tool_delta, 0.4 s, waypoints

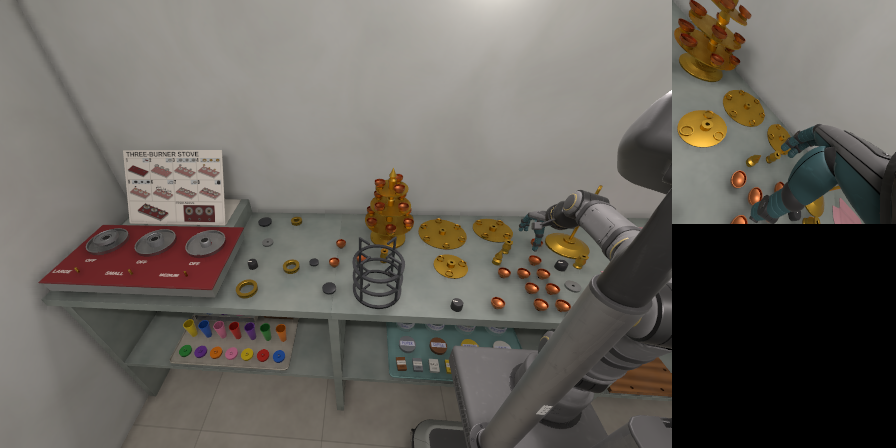R 533 585 658, 1 100 3, 8 -3 100, 70, tips 13 -2 105, 18 80 106, 3 81 105. Base. Camera 1678, -3 61 79, 100 4 0

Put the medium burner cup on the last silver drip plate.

R385505587494508513501t500500500i500500500m500500500 B500500500
